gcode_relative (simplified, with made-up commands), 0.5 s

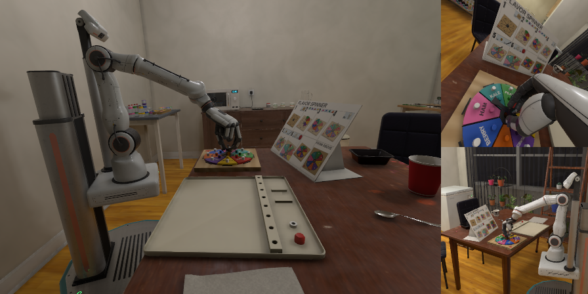R 520 -127 71, 0 -1 -100, 79 -61 0, 19, tips 21 45 177, 34 85 178, 9 86 177, -15 61 79, -31 59 72. Base. Camera 214 -1045 336, 27 93 -26, 96 -29 -4

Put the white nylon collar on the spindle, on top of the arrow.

G91 G1 X0.3 Y0.1 Z3.0 A0.0 B0.0 C0.0 S30.5
M100 (thumb) 0.0 -2.4 0.0
M100 (index) 0.0 3.2 -0.1
M100 (middle) 0.0 3.7 -0.1
M100 (ring) 1.2 -5.6 11.0
M100 (little) -0.1 -3.3 10.5
